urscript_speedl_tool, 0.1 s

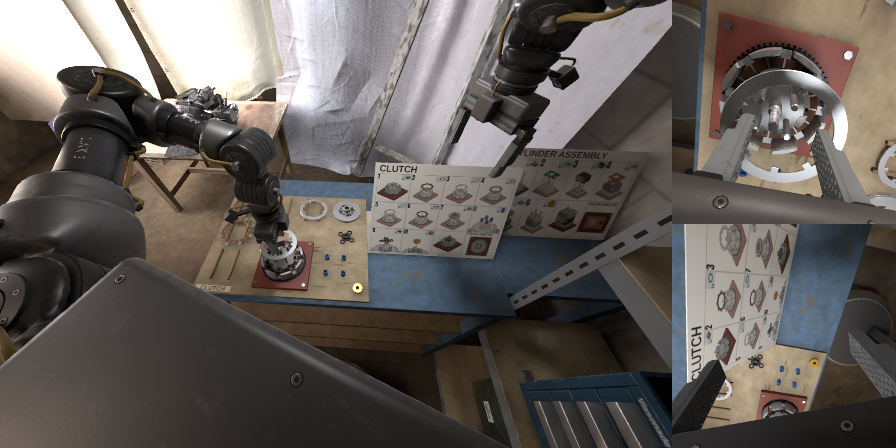R 280 268 392, 0 100 0, 36 0 -93, 110. L -167 538 356, 0 100 1, 6 -1 100, 52. Base. Head 24 52. Camera 671, 0 79 62, 100 0 0

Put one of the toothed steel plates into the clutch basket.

speedl(in_tool([0.000, 0.000, 0.000, 0.00, 0.00, 0.00]), a=5) # right
rq_move(0) # right
speedl(in_tool([-0.005, -0.008, 0.044, 0.00, 0.00, 0.00]), a=5) # left
rq_move(126) # left
set_base([0.000, 0.000, 0.00])
set_head([0.00, 0.00])
